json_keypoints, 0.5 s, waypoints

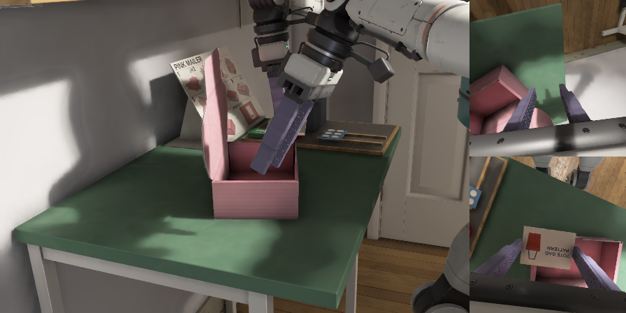R 477 -80 927, -14 2 -99, 8 100 1, 107. L 506 206 946, 46 1 -89, 33 93 18, 50. Camera 481 904 1200, 10 -94 -33, -99 -9 -5
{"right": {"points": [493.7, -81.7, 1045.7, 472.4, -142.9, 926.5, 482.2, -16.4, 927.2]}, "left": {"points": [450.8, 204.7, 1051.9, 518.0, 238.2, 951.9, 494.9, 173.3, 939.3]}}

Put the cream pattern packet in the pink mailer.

{"right": {"points": [533.9, 12.5, 1005.9, 517.6, -44.2, 886.1, 520.3, 72.9, 887.6]}, "left": {"points": [451.0, 204.8, 1052.3, 518.2, 238.0, 952.2, 495.1, 173.2, 939.7]}}
